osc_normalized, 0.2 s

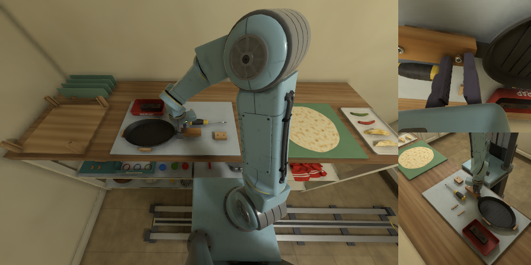R 374 278 73, 0 0 -100, -38 92 0, 17. Camera 11 185 590, 55 0 -83, 1 -100 0

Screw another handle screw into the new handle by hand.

[-0.019, -0.014, 0.001, 0.000, -0.006, 0.684, 0.53]
